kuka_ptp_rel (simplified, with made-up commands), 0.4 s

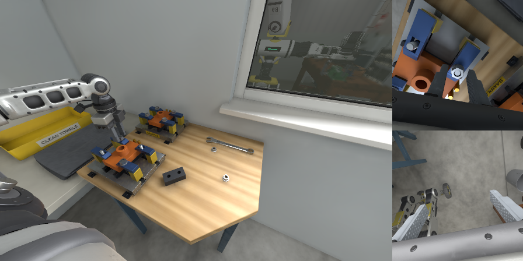R joints 117 100 -94 124 -81 111 -150, 269 -419 206, 0 0 -100, -7 -100 0, 110. L joints 24 91 -26 99 91 -88 118, 354 499 109, -1 0 -100, 94 34 -1, 34. Torso joints 429. Base. Camera 118 37 455, 71 34 -61, 43 -90 0

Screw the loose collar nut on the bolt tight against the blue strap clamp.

L: PTP_REL {A1 -0.31, A2 0.59, A3 -0.34, A4 0.42, A5 0.11, A6 1.07, A7 7.05}
L: GRIP(0.1)
